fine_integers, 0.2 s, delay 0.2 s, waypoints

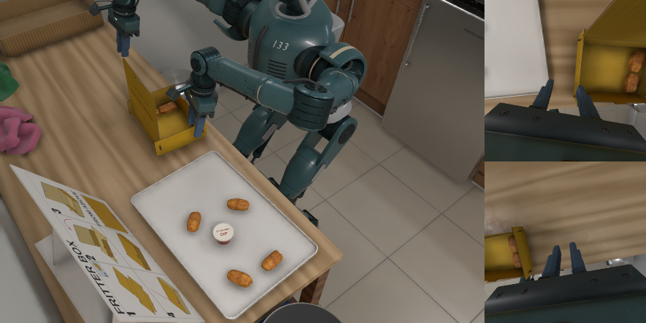R 427 -319 979, 22 -3 -98, 0 -100 3, 18. L 409 53 933, 20 -6 -98, -26 -97 0, 44. Base. Camera 841 818 1777, -41 -52 -75, -80 60 1
42693,-31890,97896,30939,102,3384,1831,40877,5272,93289,30687,-4081,3185,4419,0,0,0

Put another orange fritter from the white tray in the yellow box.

42696,-31854,97934,31037,68,3302,1831,41806,17005,92583,30518,-4874,3167,4419,12,16,-2
